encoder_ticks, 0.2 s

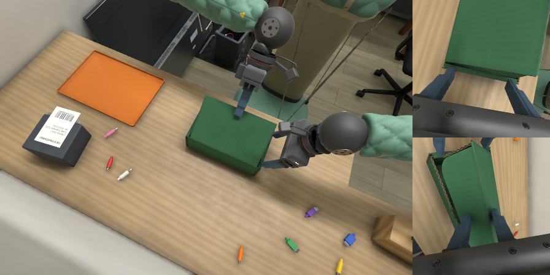R joints 71 42 -87 130 37 -85 -9, 666 -67 143, 59 7 -81, 80 10 59, 37. L joints 87 44 -107 113 87 -49 -15, 695 62 82, 5 -43 -90, -99 -13 0, 90. Torso joints 738. Base. Camera 1015 1 677, -38 -17 -91, -52 85 6
2860,2529,1057,3525,2470,1078,1945,37,3042,2546,836,3334,3041,1494,1879,90,738,0,0,2048

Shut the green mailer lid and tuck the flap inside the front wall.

2841,2535,1041,3541,2366,1088,1969,37,3039,2541,830,3331,3035,1490,1884,90,738,0,0,2048
